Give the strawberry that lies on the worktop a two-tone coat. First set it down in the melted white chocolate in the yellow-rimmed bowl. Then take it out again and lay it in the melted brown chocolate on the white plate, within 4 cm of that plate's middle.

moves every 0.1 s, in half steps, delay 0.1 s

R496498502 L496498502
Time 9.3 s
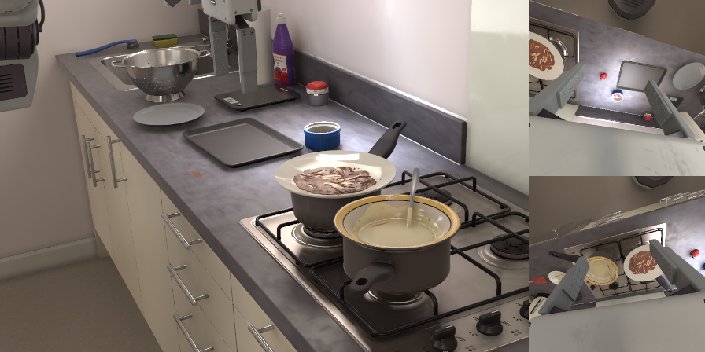C521 R482573535500600500459500591104e424491515 L454558641500600500460500591104e387475663

R497498500
R497500495501498498500
R494504488504496498500
R493508479508494496500
R492514471511492496500
R493522464513488493500
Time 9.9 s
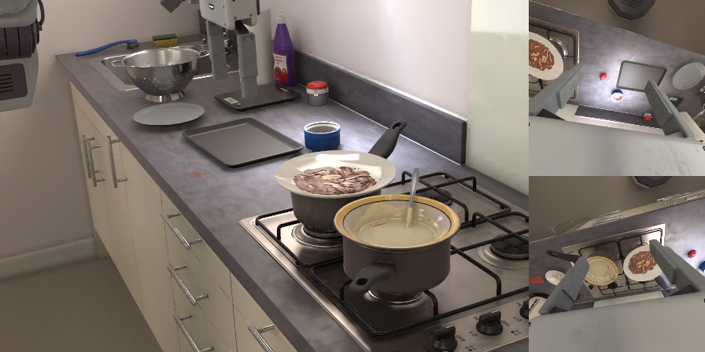C521 R482575531502600505456496590104e421494510 L454558641500600500460500591104e387475663

R491530463515486491500
R492540465519482489500
R493552474521476489500e481576434
R496564486523470487500e488590434
R499574502521466486500e496600441
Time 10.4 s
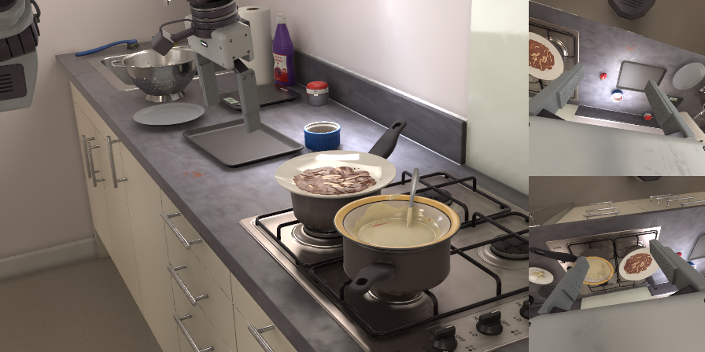C521 R481586524508597522440486579104e415510494 L454558641500600500459500591104e387475663

R502582520522460485500e503610448
R508586542525454481500e512616459
R513584564525448479500e525620471
R519580586521444476500e541620487
R521572609520440472500e556620503 L496500502
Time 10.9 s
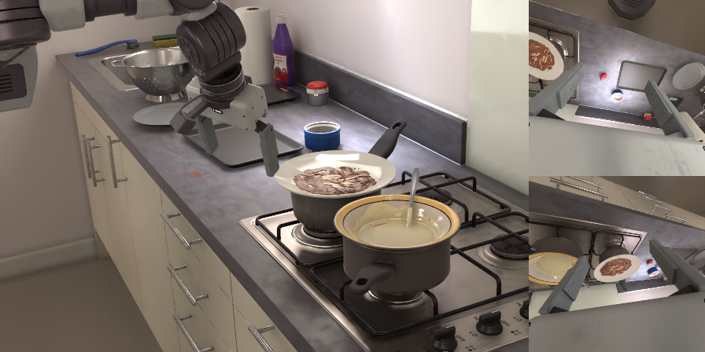C521 R484607535509589545412486546104e419537485 L454558641500600500459500591104e387476663

R525562629518436468500
R528546645516432464500
R525532649511430463500e587576548
R522516650508430461500e590560561
R519500650505430458500e588538570
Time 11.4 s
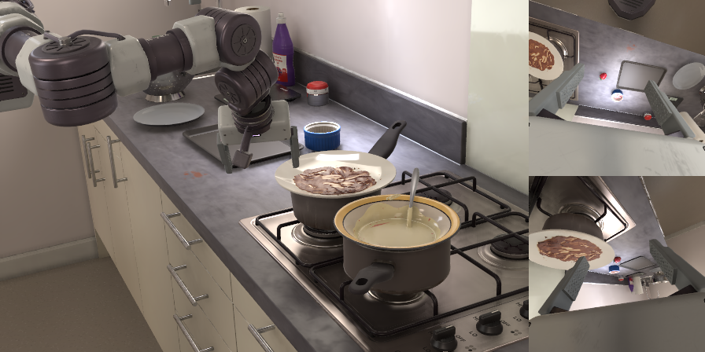C521 R491618568503581559401511490104e437559494 L455558641500600500460500591104e387475663

R513492645504432457500e587522574
R510484633502436458500e580508576
R507478620499442459500e571496574
R504476605497448462500e559488570
R499474591497452465500e553482565
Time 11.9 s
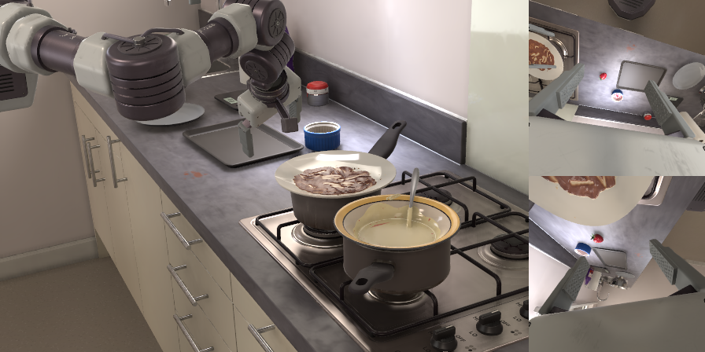C521 R494615600499580560429541443104e455560512 L455558641500600500460500591104e387475663

R499476576496460469500e544480558
R498478560495466473500e534480550
R498482544496474479500e526478538
R496488530497482485500
R496492518
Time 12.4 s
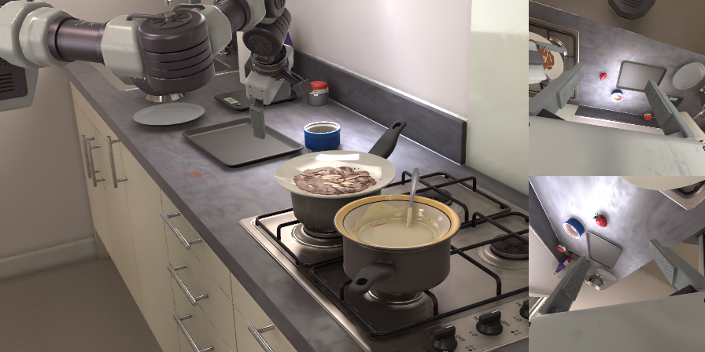C521 R495611613499582557455550426104e462556521 L454558641500600500460500591104e387475663

hold
hold
hold
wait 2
R494496501
R493496502
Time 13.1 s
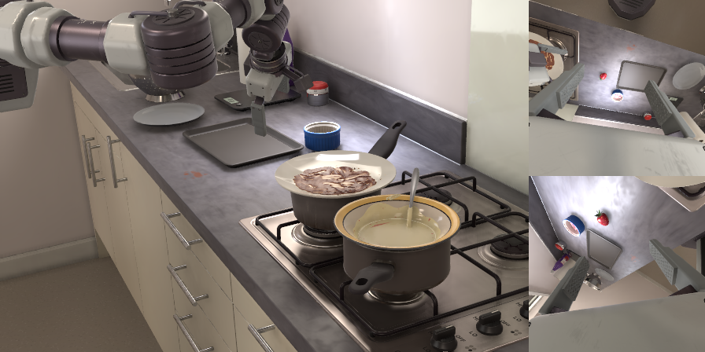C521 R495610614500582557458551425104e463555523 L454558641500600500460500591104e387476663

hold
hold
hold
R499508517494496495460 L493498505
R503518535485494490460 L487498510500498500500
R506534563471490485460e547480601 L478498521500496500500
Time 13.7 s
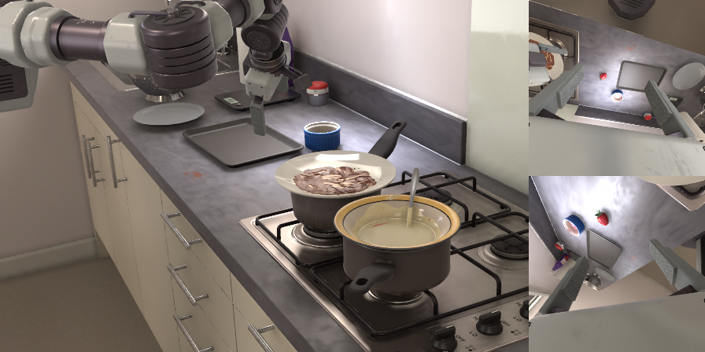C521 R494611616501584555460550423103e465555527 L454558641500600500459500591104e386475663

R508544583461488482460e552454638 L470500532498494499500
R510552597455486477500e546438671 L461500540498494499500
R511554598451484474500e529438692 L452500544500492500500
R513552597451484474500e507450710 L448498546500492500500
R515552591451484474500e481460720 L448498543500492500500e473496547
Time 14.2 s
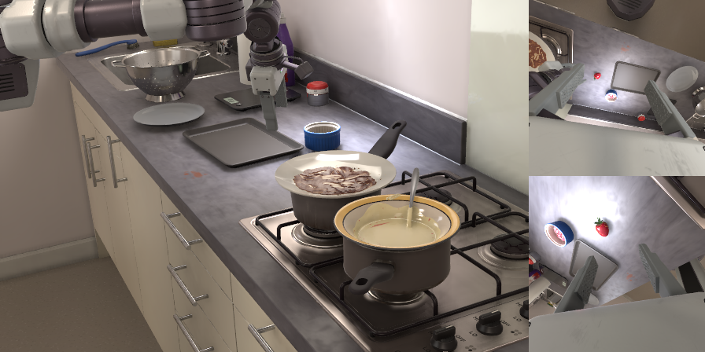C521 R497622635509596528474530408065e474545558 L448558648500600500455500589104e381472670

R519556579456486475500e462482709 L449498541500492500500e477500558
R520560565462488477500 L451498543500492500500e481504559
R520568546476492486500 L458498541500492500500e483504553
R518570529 L465500531502494501500e490508545
R515560510 L475500519502496501500e497508533
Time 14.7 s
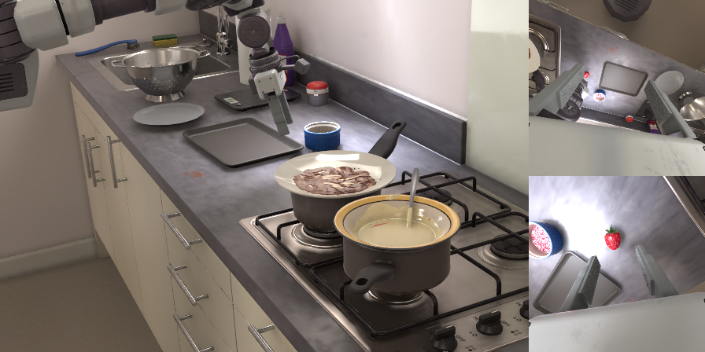C521 R502638654525597496488499401060e465546605 L435558660501600499449501586104e372472685

R510542497 L485500506e503508522
R504522495 L490498500
R501508496501500498500 L494498498500498500500
hold
R497498498
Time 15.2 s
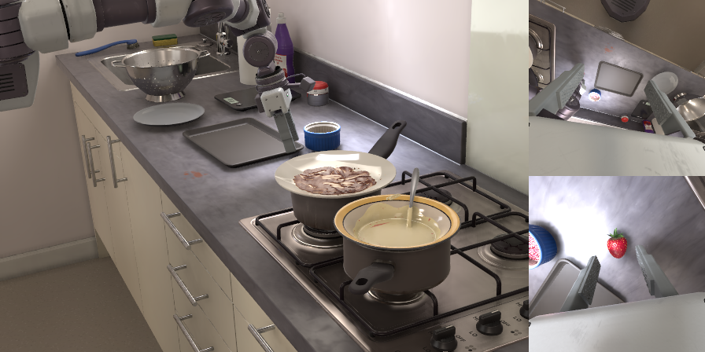C521 R505646654526597497488500401060e465550607 L433558662500600500447500585104e371473689

hold
hold
hold
R498498496 L497498495
R498498493
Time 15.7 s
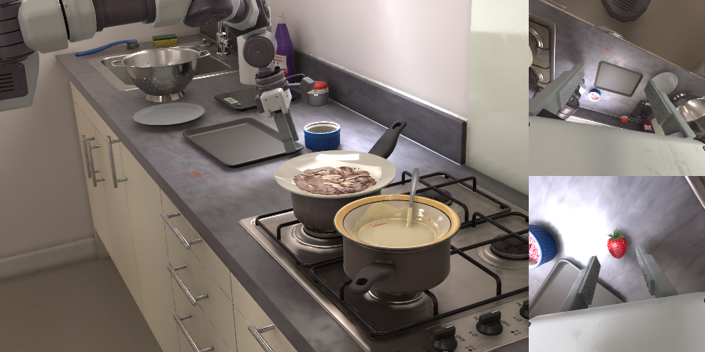C521 R505646654526597497488500401060e465550606 L433558662500600500447500585104e371473689

hold
R497498498
hold
hold
R502514497
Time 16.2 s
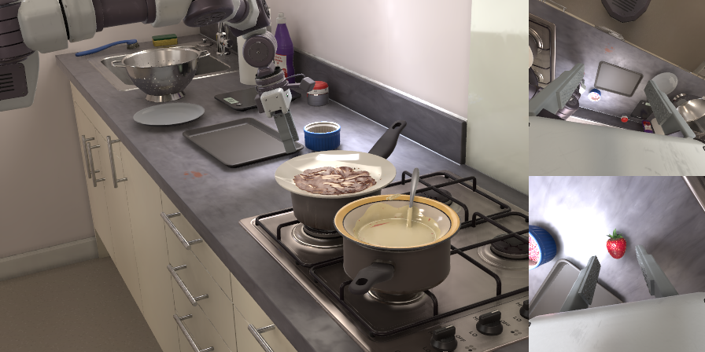C521 R505646654526597497488500401060e465550606 L433558662500600500447500585104e371473688

R507532495
R509550495
R511554496
R511548496
R509536495
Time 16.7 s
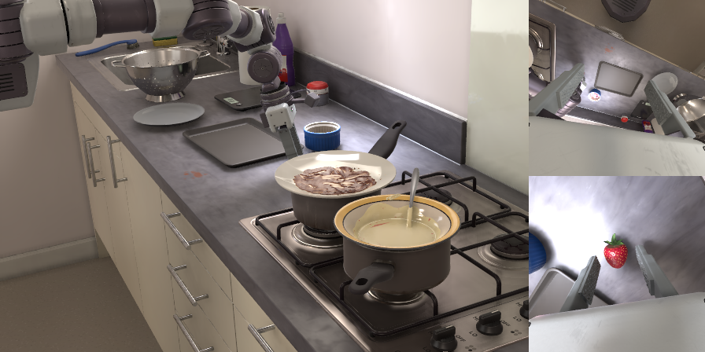C521 R508657653525597496488500401060e464559608 L433558662500600500447500585104e371473688

R504522498
R500516497
hold
hold
hold
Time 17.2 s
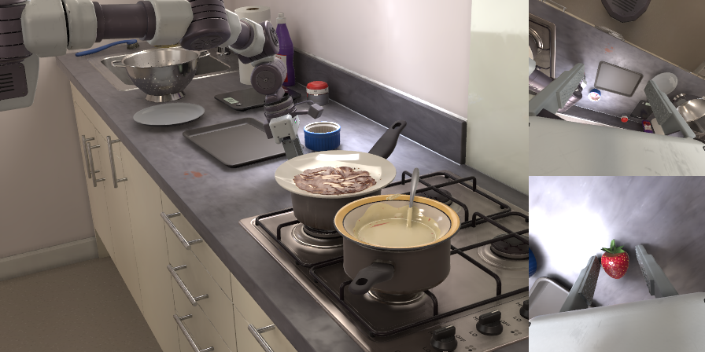C521 R508661653526597497488500401060e463562609 L433558662500600500447500585104e371473688

R497498498500500500476
hold
hold
hold
hold
hold
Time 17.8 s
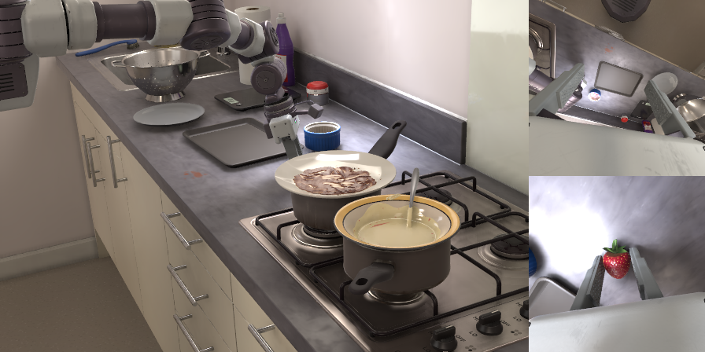C521 R508661653526597497488500401040e463562609 L433558662500600500447500585104e371473689

hold
hold
R498480496
R497460490
R504436472
R507422452
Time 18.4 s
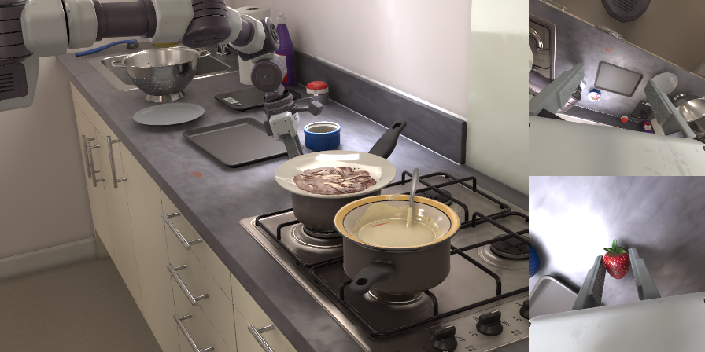C521 R509656652526597497488500401038e465557606 L433558662500600500447500585104e371473688

R516416431
R519416421
R521420412
R521422412e515440417
R522430408e509446418
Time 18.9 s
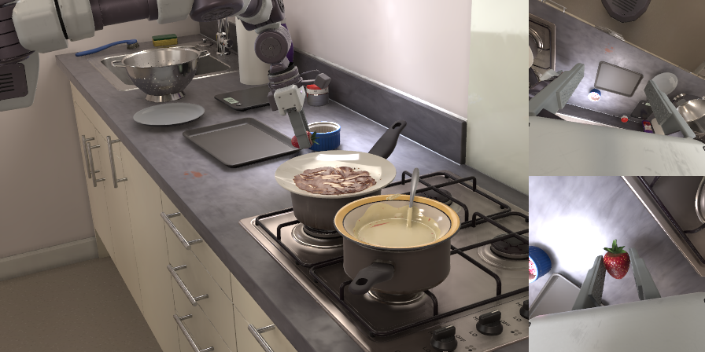C521 R513637635526597497488500401038e472541585 L433558662500600500447500585104e371473689

R522436405
R524444399
R524452396
R524462389
R523470388
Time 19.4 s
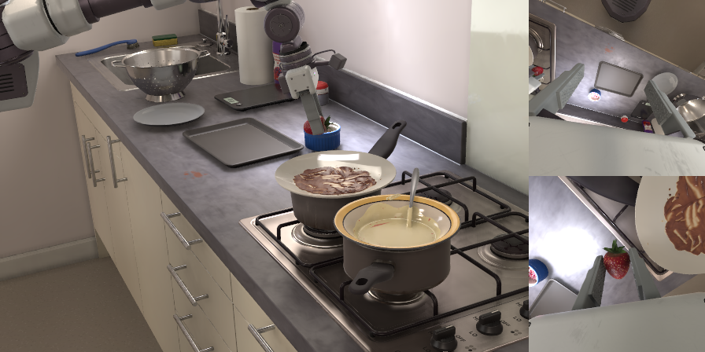C521 R520623611526597497488500401038e472532562 L433558662500600500447500585104e371473688

R524476386
R523476388e485490422
R523476388e482488427
R521476389
R521476389
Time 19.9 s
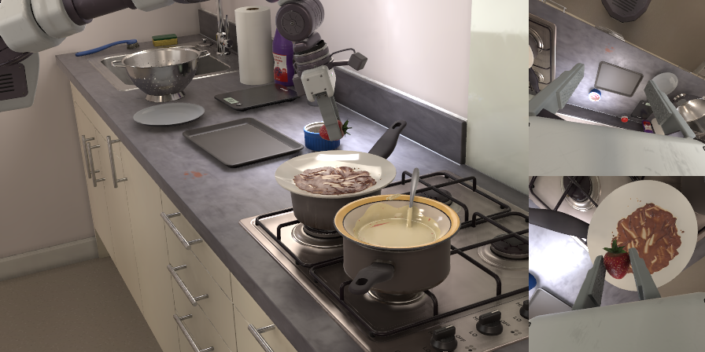C521 R526617583525597497488500401038e468529542 L433558662500600500447500585104e371473689

R524476389
R523480388
R523486388
R520500388
R518516390
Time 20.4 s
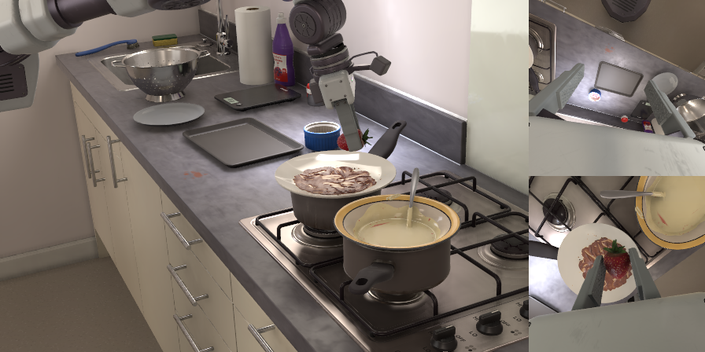C521 R532613556525597497488500401038e462531528 L433558662500600500447500585104e371473689

R512538395
R510554401e492552465
R504564411e495560471
R503568418e496552479
R501564437
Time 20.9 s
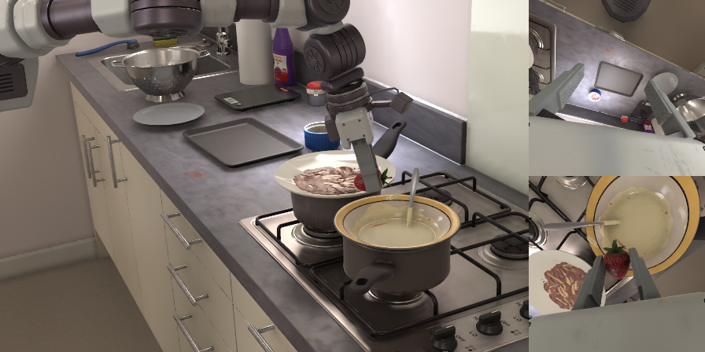C521 R535623533525597497488500401038e460539520 L433558662500600500447500585104e371473689

R501554457
R499542476
R497534488
R495524496
R496516499
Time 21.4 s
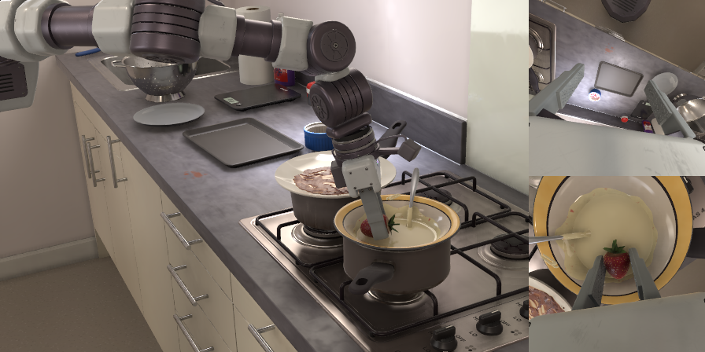C521 R536638523525597497488500401038e460547518 L433558662500600500447500585104e371473689

hold
hold
hold
hold
hold
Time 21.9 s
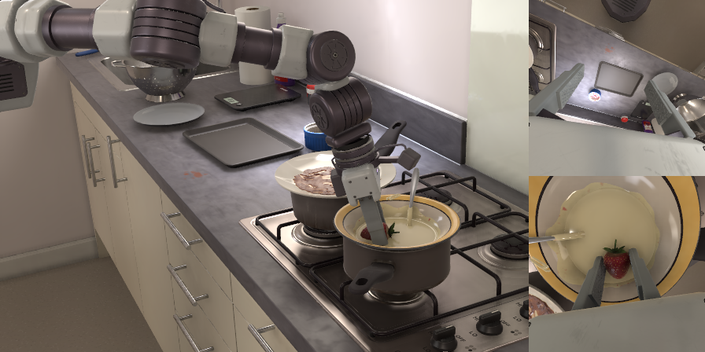C521 R536639522525597497488500401038e460548518 L433558662500600500447500585104e371473689

hold
R495496506
hold
hold
hold
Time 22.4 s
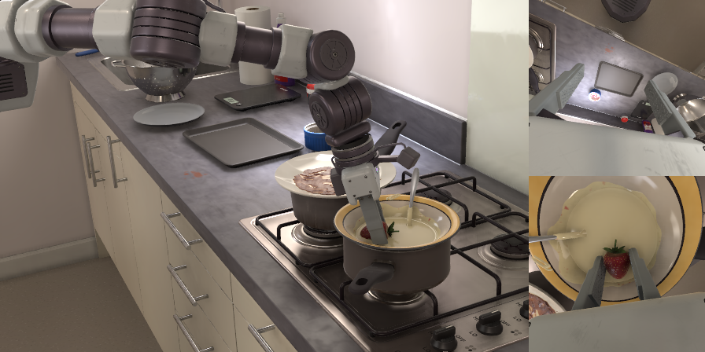C521 R536639523526597497488500401038e460548518 L433558662500600500447500585104e371473689

R496498502500500500510
hold
hold
hold
hold
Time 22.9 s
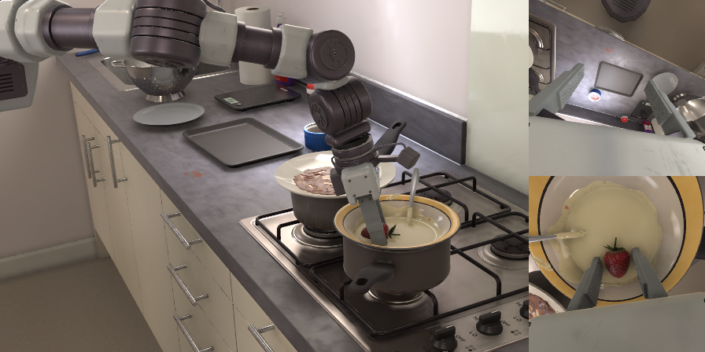C521 R536639523525597497488500401048e460548519 L433558662500600500447500585104e371473689

hold
hold
hold
hold
hold
